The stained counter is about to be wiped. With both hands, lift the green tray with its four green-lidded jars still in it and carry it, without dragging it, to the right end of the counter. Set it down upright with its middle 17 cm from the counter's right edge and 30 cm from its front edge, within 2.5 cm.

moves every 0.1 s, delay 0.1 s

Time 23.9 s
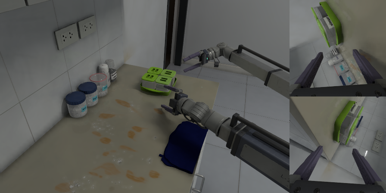C535 R560645535409530471481408465080e627626530 L526645458457530585489592462080e568626386

hold
hold
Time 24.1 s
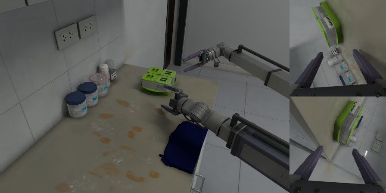C535 R560645535409530471481408465080e627626530 L526645458457530585489592462080e568626386

hold
hold
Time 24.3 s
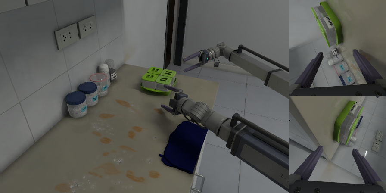C535 R560645535409530471481408465080e627626530 L526645458457530585489592462080e568626386

hold
hold
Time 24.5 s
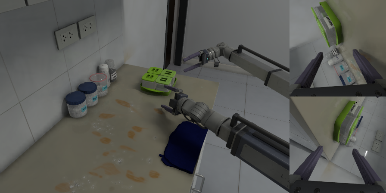C535 R560645535409530471481408465080e627626530 L526645458457530585489592462080e568626386

hold
hold
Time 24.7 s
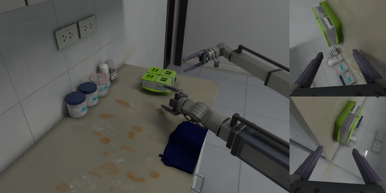C535 R560645535409530471481408465080e627626530 L526645458457530585489592462080e568626386

hold
hold
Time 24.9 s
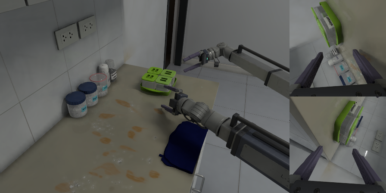C535 R560645535409530471481408465080e627626530 L526645458457530585489592462080e568626386

done
